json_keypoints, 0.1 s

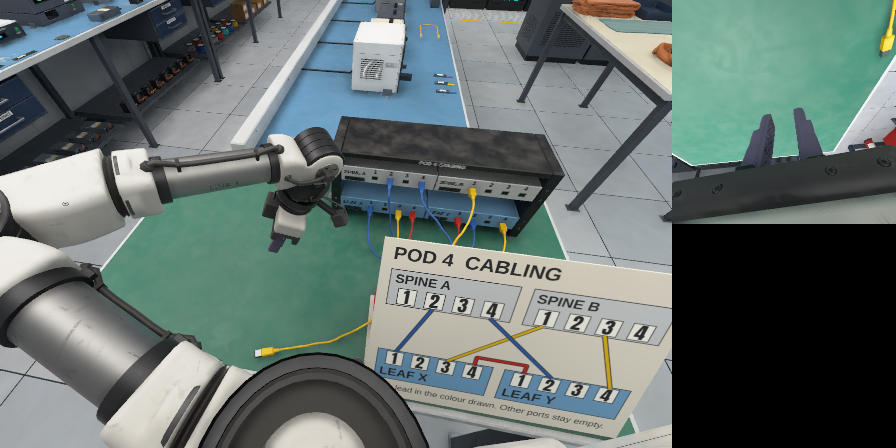R 609 45 132, 7 41 -91, -99 16 0, 24. Base. Head -10 50. Camera 246 -14 595, 63 -11 -77, -18 -98 0
{"arm": {"points": [601.0, -4.9, 240.5, 630.8, 41.3, 131.6, 587.5, 48.2, 131.5]}, "base": [0.0, 0.0, 0.000], "head": [-0.177, 0.872]}

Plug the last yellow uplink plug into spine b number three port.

{"arm": {"points": [605.0, 33.8, 196.4, 630.6, 83.1, 87.8, 586.9, 86.0, 87.6]}}
